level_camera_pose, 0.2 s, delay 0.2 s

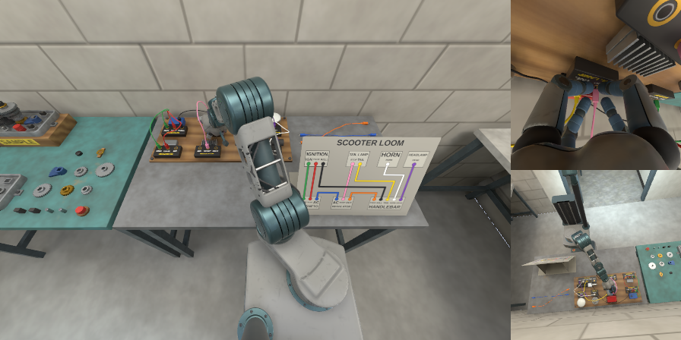R -206 630 673, -32 73 60, -89 -45 8, 26, tips 0 -19 155, 18 0 154, 0 26 158, -26 0 158. Base. Head 2 56. Camera 1536, 0 83 56, 100 0 0
R449657418468573560411455508026t500500500i500500500m500500500r500500500 B500500500 E500500

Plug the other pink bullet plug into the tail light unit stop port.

R449659418468574559411455509040t500486505i515500505
